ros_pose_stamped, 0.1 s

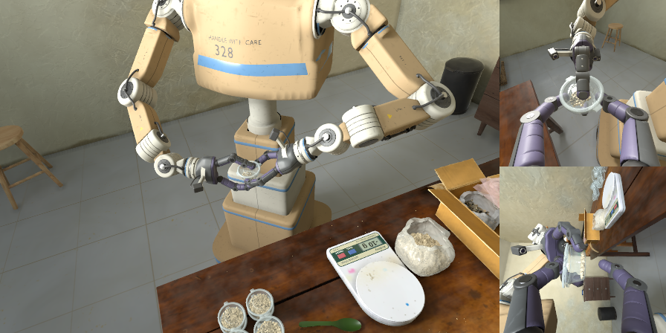R 349 110 891, -21 98 -7, 1 -7 -100, 50, tips 0 -34 146, 0 33 147. L 349 115 900, 19 -84 -51, -97 -22 0, 40, tips 0 27 146, 0 -29 146. Camera 897 426 1458, -66 -38 -65, -42 90 -10
right_pose: {position: {x: 0.3488, y: 0.1103, z: 0.8908}, orientation: {x: -0.728, y: -0.075, z: 0.072, w: 0.677}}
right_gripper: {position: 0.0504}
right_thumb: {thumb_x: 0.0000, thumb_y: -0.0340, thumb_z: 0.1463}
right_index: {index_x: 0.0000, index_y: 0.0330, index_z: 0.1468}
left_pose: {position: {x: 0.3494, y: 0.1148, z: 0.9002}, orientation: {x: 0.679, y: -0.541, z: 0.389, w: 0.308}}
left_gripper: {position: 0.0396}
left_thumb: {thumb_x: 0.0000, thumb_y: 0.0274, thumb_z: 0.1456}
left_index: {index_x: 0.0000, index_y: -0.0288, index_z: 0.1462}

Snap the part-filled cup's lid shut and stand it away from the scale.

right_pose: {position: {x: 0.3467, y: 0.1124, z: 0.8883}, orientation: {x: -0.729, y: -0.075, z: 0.072, w: 0.677}}
right_gripper: {position: 0.0502}
right_thumb: {thumb_x: 0.0000, thumb_y: -0.0336, thumb_z: 0.1463}
right_index: {index_x: 0.0000, index_y: 0.0334, index_z: 0.1468}
left_pose: {position: {x: 0.3497, y: 0.1147, z: 0.9004}, orientation: {x: 0.679, y: -0.541, z: 0.389, w: 0.308}}
left_gripper: {position: 0.0249}
left_thumb: {thumb_x: 0.0000, thumb_y: 0.0178, thumb_z: 0.1430}
left_index: {index_x: 0.0000, index_y: -0.0154, index_z: 0.1428}
